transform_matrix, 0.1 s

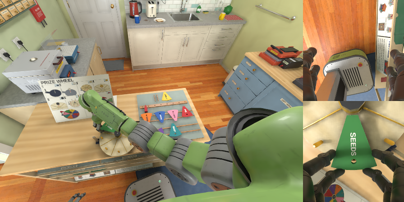R 519 155 930, 0 0 -100, -58 81 0, 61, tips 19 -38 146, 18 39 146, -18 25 146, -18 -25 146. L 164 427 685, 0 0 -100, 95 -30 0, 126, tips 18 74 147, 18 -74 147, -18 -74 147, -18 74 147. Base. Head -20 52. Camera 103 11 1612, 58 -23 -79, -34 -94 2
right matrix: -0.811 -0.585 -0.003 0.519 -0.585 0.811 0.000 0.155 0.002 0.002 -1.000 0.930; gripper: 0.061; thumb: 0.019 -0.038 0.146; index: 0.018 0.039 0.146; middle: -0.018 0.025 0.146; ring: -0.018 -0.025 0.146
left matrix: 0.305 0.952 0.004 0.164 0.952 -0.305 0.001 0.427 0.002 0.004 -1.000 0.685; gripper: 0.126; thumb: 0.018 0.074 0.147; index: 0.018 -0.074 0.147; middle: -0.018 -0.074 0.147; ring: -0.018 0.074 0.147
base: 0.000 0.000 0.000
head: -0.348 0.910

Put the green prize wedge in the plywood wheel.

right matrix: -0.812 -0.584 -0.003 0.518 -0.584 0.812 -0.001 0.155 0.003 0.001 -1.000 0.917; gripper: 0.047; thumb: 0.019 -0.021 0.144; index: 0.019 0.015 0.141; middle: -0.017 0.020 0.145; ring: -0.017 -0.021 0.145
left matrix: 0.305 0.952 0.004 0.164 0.952 -0.305 0.001 0.427 0.003 0.003 -1.000 0.685
